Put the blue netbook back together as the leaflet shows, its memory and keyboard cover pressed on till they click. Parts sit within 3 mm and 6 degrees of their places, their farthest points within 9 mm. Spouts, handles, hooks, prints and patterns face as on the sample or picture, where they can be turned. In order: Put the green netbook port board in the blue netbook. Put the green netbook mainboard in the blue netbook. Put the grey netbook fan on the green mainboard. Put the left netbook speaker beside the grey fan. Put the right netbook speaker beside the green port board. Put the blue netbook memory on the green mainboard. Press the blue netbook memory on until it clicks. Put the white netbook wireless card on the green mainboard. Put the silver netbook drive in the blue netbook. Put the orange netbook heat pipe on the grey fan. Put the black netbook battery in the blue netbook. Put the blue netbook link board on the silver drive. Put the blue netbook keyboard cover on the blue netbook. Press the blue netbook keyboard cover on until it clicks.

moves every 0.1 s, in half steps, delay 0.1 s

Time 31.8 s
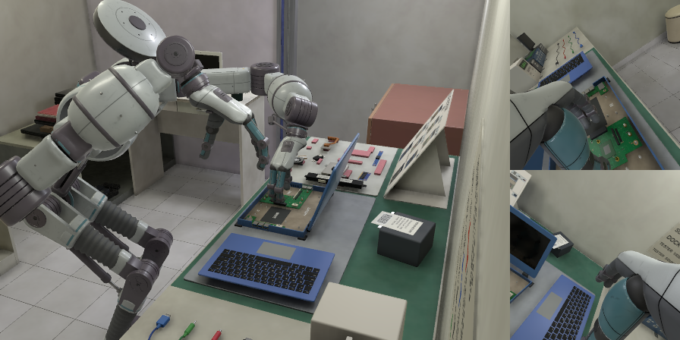C524 R484606515500600499594499466119t521486652i530630654m506630655e369613488 L516669600501600501537499593062t521484653i534402655m509401655e505615732

L502468501
Lt500499500
hold
hold
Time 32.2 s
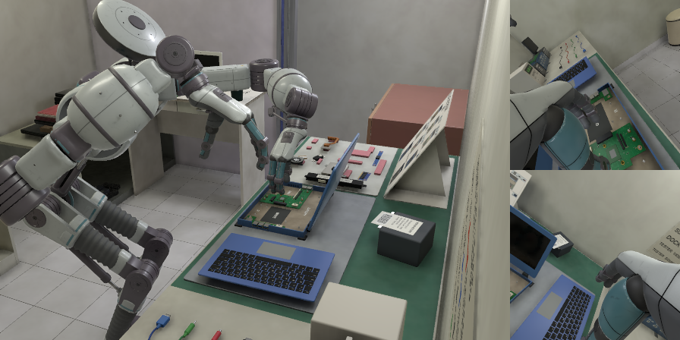C524 R484606515500600499594499466119t521486652i530630654m506630655e369613488 L516665600501600500537499593061t521483653i534402655m509401655e505612732

hold
Lt500503500i498495501m500506498
Lt500512501i495484501m498525485
Lt500521500i494475500m499540462
Lt500525499i492478499m500536451
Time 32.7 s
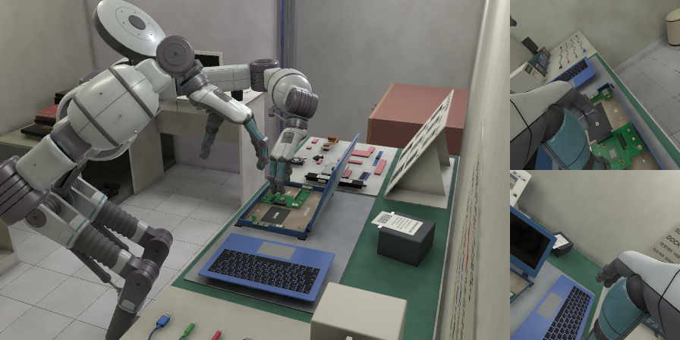C524 R484606515500600499594499466119t521486652i530630654m506630655e369613488 L516665600501600500537499593065t521490654i531392656m507418646e505612732

Lt501517498i493488498m502519459
Lt500511498i494493498m501506475
hold
Lt500503499m500500494
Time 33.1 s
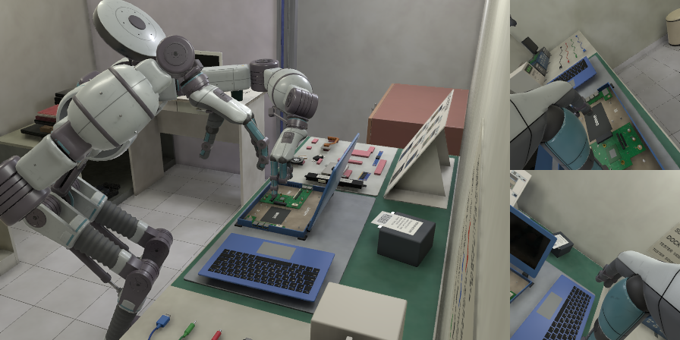C524 R484606515500600499594499466119t521486652i530630654m506630655e369613488 L516665600501600500537499593082t521512652i522374654m508446597e505612732

hold
L499500502t500499501i499507502
L502500513t500495501i500511502
L505500526t500491501i500514501
